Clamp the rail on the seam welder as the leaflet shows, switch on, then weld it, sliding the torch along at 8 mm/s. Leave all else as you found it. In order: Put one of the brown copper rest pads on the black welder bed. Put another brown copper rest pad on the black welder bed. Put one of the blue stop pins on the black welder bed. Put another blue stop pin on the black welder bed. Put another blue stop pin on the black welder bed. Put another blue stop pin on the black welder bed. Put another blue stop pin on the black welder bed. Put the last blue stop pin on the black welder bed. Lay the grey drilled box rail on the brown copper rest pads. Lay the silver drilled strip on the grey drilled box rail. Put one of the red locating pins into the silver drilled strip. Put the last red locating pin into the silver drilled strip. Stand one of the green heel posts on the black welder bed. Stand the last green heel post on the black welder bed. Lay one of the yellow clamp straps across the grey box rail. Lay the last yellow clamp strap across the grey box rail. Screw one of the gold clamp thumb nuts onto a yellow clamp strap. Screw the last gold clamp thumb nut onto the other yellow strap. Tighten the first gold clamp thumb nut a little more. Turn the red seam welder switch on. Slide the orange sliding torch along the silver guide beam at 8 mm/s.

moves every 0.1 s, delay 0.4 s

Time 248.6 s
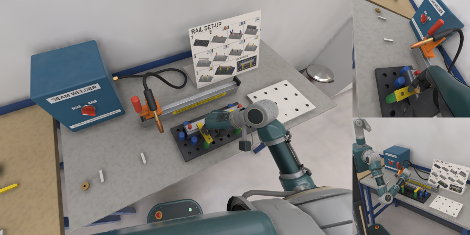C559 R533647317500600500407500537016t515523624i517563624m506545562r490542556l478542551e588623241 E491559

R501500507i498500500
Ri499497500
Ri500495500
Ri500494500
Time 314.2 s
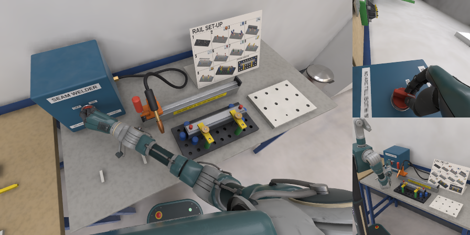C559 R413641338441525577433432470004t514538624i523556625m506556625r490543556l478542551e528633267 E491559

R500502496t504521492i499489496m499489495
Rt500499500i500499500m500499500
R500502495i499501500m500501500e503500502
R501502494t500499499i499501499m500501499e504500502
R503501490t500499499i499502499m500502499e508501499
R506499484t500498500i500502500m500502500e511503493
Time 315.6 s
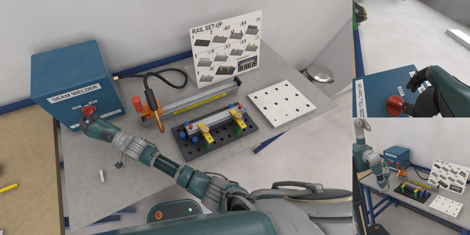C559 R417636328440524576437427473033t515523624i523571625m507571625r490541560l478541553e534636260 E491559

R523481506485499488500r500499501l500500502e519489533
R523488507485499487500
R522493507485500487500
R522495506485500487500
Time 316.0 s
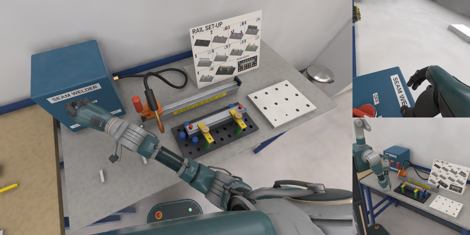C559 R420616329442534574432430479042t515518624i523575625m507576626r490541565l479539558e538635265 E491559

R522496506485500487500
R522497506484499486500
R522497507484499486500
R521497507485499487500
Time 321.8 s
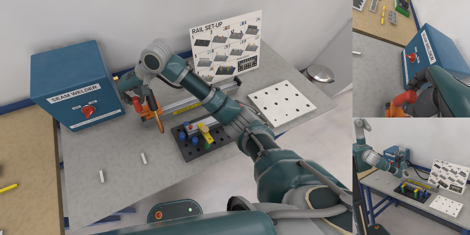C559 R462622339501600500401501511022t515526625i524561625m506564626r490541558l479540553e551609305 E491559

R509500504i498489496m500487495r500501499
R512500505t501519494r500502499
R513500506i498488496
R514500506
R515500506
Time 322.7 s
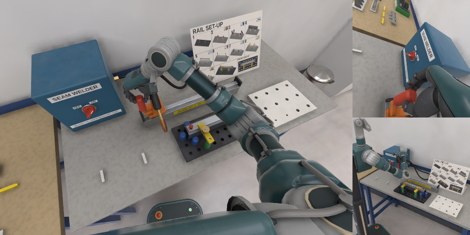C559 R467622341500600500401500511022t516528624i524563626m507566626r490543556l478542551e555609305 E491559

R515499506
R515499506
R515499506
R515499506
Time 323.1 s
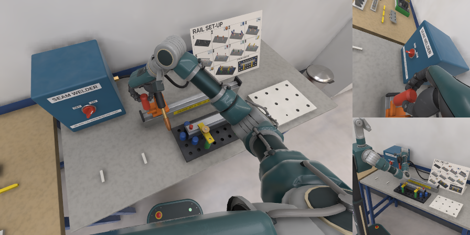C559 R471622343500600500401500511022t516528624i524563626m507566626r490543556l478542551e558608304 E491559

R515499506
R515499506
R515499505
R515499505
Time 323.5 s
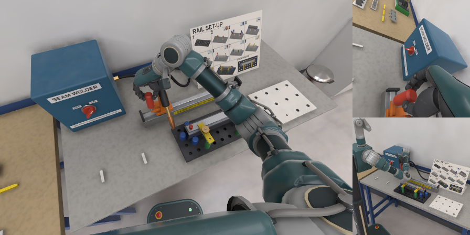C559 R475622344500600500401500511022t516528624i524563626m507566626r490543556l478542551e561608304 E491559

R515499505t500517495i497486496m499485494
R515499505
R515499505
R515499506
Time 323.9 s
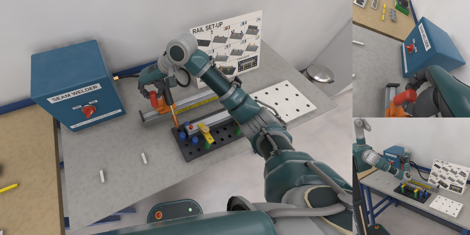C559 R479622346500600500401500511022t516528624i524563626m507566626r490543556l478542551e564607303 E491559

R515499506
R514499505
R512499504
R510499503
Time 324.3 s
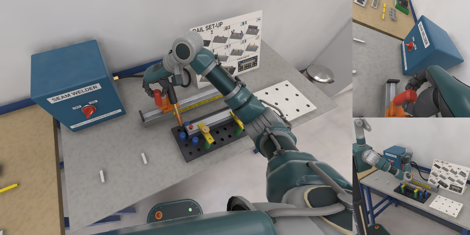C559 R482622348500600500401500511022t515528624i524564626m506566627r490543556l478542551e566607303 E491559

R508499503
R507499502
hold
R505499501
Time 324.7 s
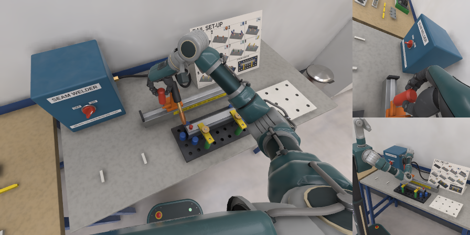C559 R486622349500600500401500511022t515528624i524564626m506566626r490543556l478542551e568606302 E491559

hold
R504499501
R504499501
R505499501
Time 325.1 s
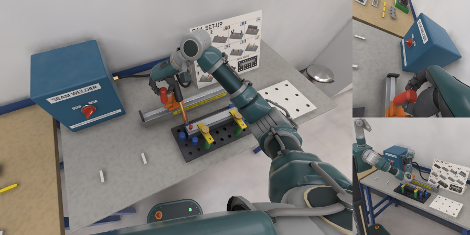C559 R488622350500600500401500511022t515528624i524563626m506566626r490543556l478542551e569606302 E491559

hold
R504499501
R504499501
R505499501
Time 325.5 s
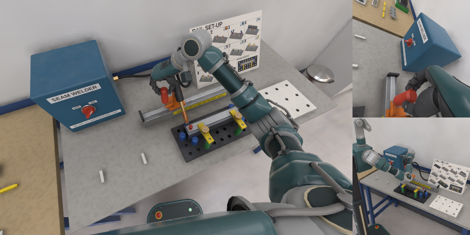C559 R488622350500600500401500511022t515528624i524563626m506566626r490543556l478542551e569606302 E491559

hold
R504499501
R504499500
R504499501
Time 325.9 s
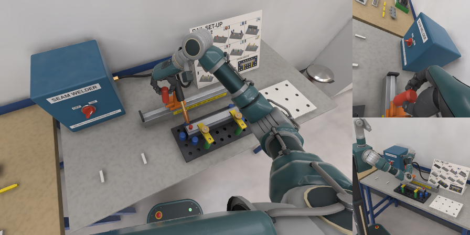C559 R489622351500600500401500511022t515528624i524563626m506566626r490543556l478542551e570606302 E491559

R504499501
R504499500
R504499500
R504499500
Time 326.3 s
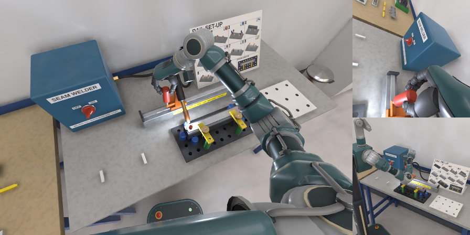C559 R490622351500600500401500511022t515528624i524563626m506566626r490543556l478542551e570605302 E491559

R504499501
R504499501
R504499500
R504499500
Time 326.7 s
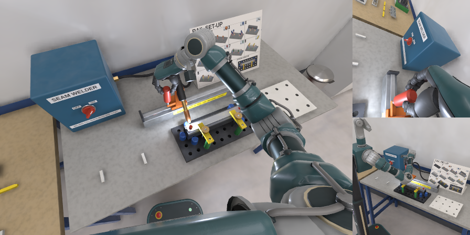C559 R490622351500600500401500511022t515528624i524563626m506566626r490543556l478542551e571605301 E491559

R504499500
R504499501
R504499501
R505499501
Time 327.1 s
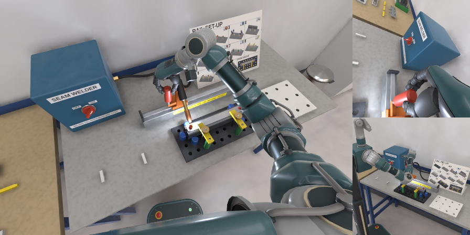C559 R491622352500600500401500511022t515528624i524563626m506566626r490543556l478542551e571605301 E491559

hold
R505499501t500517495i498486494
hold
R504499500
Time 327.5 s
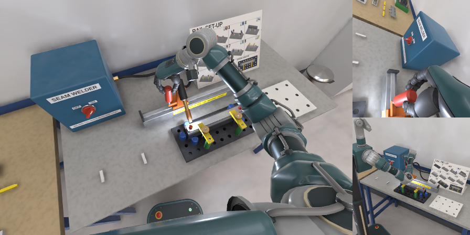C559 R492622352500600500401500511022t515528624i524563626m506566626r490543556l478542551e572605301 E491559

hold
hold
hold
hold
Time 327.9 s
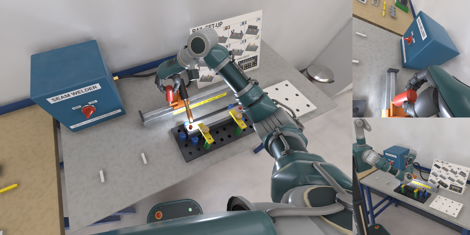C559 R493622352500600500401500511021t515528624i524563625m506566626r490543556l478542551e572605301 E491559

R503499500
R504499500
R505499501
hold
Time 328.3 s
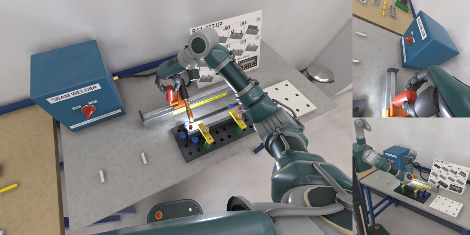C559 R493622352500600500401500511021t515528624i524562625m506566626r490543556l478542551e572605301 E491559

R504498500
R504498500
R504499501
R504499500
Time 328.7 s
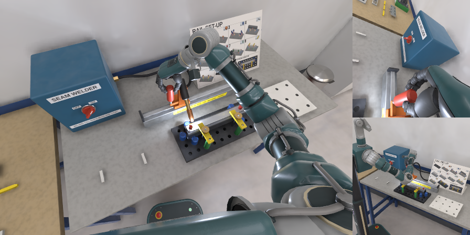C559 R494622353500600500401500511021t515528624i524563625m506566626r490543556l478542551e573605301 E491559

R504498500
R504499501
R504499501
R504498500
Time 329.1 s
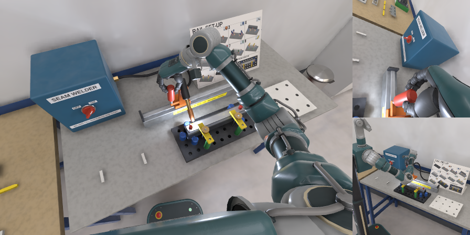C559 R494622353500600500401500511021t515528624i524562625m506566626r490543556l478542551e573605301 E491559

R504498501t501517495m500484493
R504499501
R504498500
R504498500
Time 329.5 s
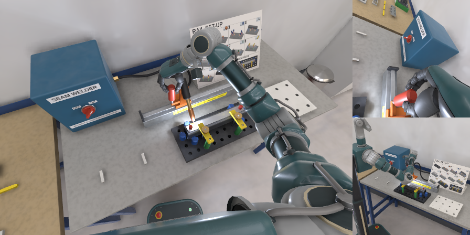C559 R495622353500600500401500511021t515528624i524562625m506566626r490543556l478542551e573605301 E491559

R504499500
R505498500
R505498500
hold
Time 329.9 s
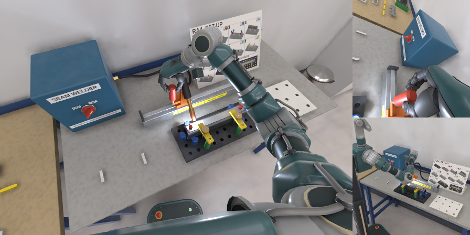C559 R496622354500600500401500511021t515528624i524562625m506566626r490543556l478542551e574604301 E491559

R504498500
R504498500
R504498500
R504498500
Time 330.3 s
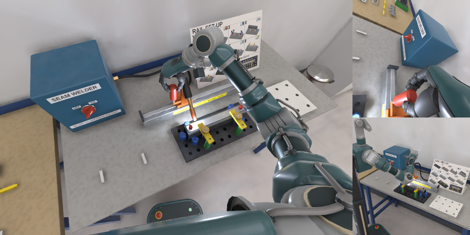C559 R497622354500600500401500511021t515528624i524562625m506566626r490543556l478542551e574604300 E491559

R504498500
R504498500
R504498500
R504498500
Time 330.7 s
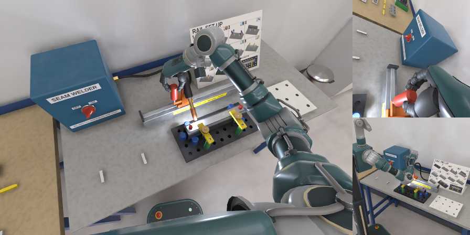C559 R497622354500600500401500511021t515528624i524562625m506566626r490543556l478542551e575604300 E491559

R504498500
R504498500
R504498500
R504498500
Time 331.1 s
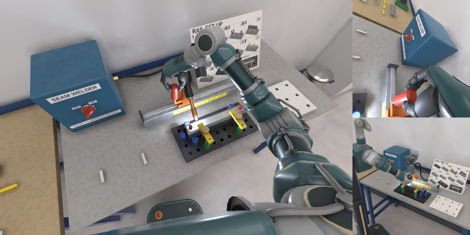C559 R498622355500600500401500511021t515528624i524562625m506566626r490543556l478542551e575604300 E491559

R504498500
R504498500
R504498500
R504498500
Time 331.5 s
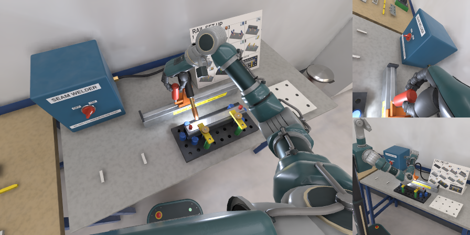C559 R499622355500600500401500512021t515528624i524562625m506566626r490543556l478542551e575604300 E491559

R504498500
R504498500
R504498500
R504498500t502517495
